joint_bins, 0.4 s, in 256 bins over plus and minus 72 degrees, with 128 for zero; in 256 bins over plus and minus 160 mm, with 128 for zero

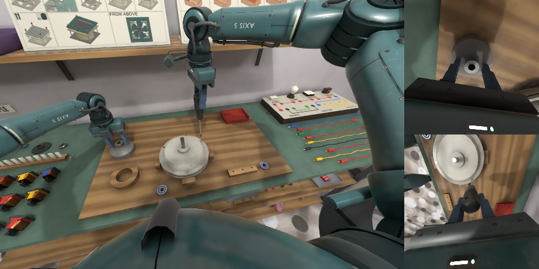R joints 116 23 -108 80 -65 88 135, 511 -101 272, 0 0 -100, 99 14 0, 33. L joints 82 34 -93 63 -93 80 -145, 584 258 68, 1 0 -100, 9 -100 0, 50. Torso joints 386. Base. Camera 109 -18 517, 70 -16 -70, -22 -98 0

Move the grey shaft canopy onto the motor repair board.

128 128 128 128 128 128 128 55 135 131 130 131 130 136 128 116 128 128 128 128
